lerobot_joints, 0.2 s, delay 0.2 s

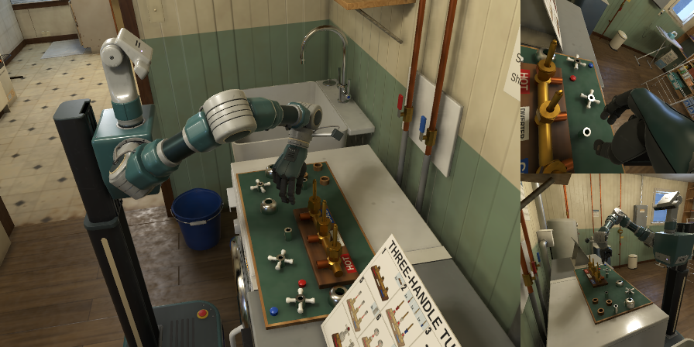R joints 129 22 -136 93 -55 103 -4, 477 -172 160, -1 -1 -100, -63 -78 2, 33, tips 15 23 124, 24 71 126, 6 71 125, -10 41 66, -21 39 60. Torso joints 637. Base. Camera 296 -1163 903, 8 83 -55, 99 -13 -6
{"j1.pos": 129.0, "j2.pos": 22.4, "j3.pos": -135.8, "j4.pos": 93.0, "j5.pos": -54.5, "j6.pos": 103.1, "j7.pos": -3.9, "grip.pos": 34, "thumb_x.pos": 15.3, "thumb_y.pos": 22.8, "thumb_z.pos": 124.4, "index_x.pos": 23.6, "index_y.pos": 70.7, "index_z.pos": 125.5, "middle_x.pos": 6.5, "middle_y.pos": 70.6, "middle_z.pos": 125.5, "ring_x.pos": -9.7, "ring_y.pos": 40.6, "ring_z.pos": 65.9, "little_x.pos": -21.2, "little_y.pos": 39.1, "little_z.pos": 59.5, "t1.pos": 637.0, "forward.pos": 0.0, "left.pos": 0.0, "turn_left.pos": 0.0}

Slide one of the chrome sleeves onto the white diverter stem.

{"j1.pos": 121.8, "j2.pos": 25.7, "j3.pos": -135.5, "j4.pos": 101.1, "j5.pos": -63.2, "j6.pos": 97.3, "j7.pos": -0.6, "grip.pos": 34, "thumb_x.pos": 15.3, "thumb_y.pos": 22.9, "thumb_z.pos": 124.3, "index_x.pos": 23.9, "index_y.pos": 71.0, "index_z.pos": 125.3, "middle_x.pos": 6.4, "middle_y.pos": 70.5, "middle_z.pos": 124.9, "ring_x.pos": -9.8, "ring_y.pos": 40.9, "ring_z.pos": 66.0, "little_x.pos": -20.7, "little_y.pos": 38.6, "little_z.pos": 59.6, "t1.pos": 636.3, "forward.pos": 0.1, "left.pos": 0.1, "turn_left.pos": 0.0}
